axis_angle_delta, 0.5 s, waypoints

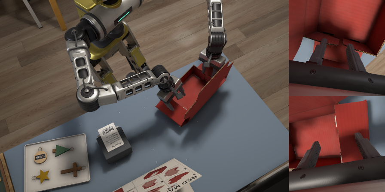R 502 -100 103, 35 17 -92, 3 -98 -17, 76. L 522 124 80, 10 -15 -98, -99 0 -10, 43. Base. Camera 792 -608 1235, -33 34 -88, 76 65 -4

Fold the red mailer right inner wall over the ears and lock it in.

right position: 0.1 -2.4 -2.1; rotation: -0.63 0.75 -0.22 6.8; gripper: 11.0
left position: -0.1 0.1 -0.5; rotation: 0.44 0.90 0.07 0.5
base: 0.0 0.0 0.0
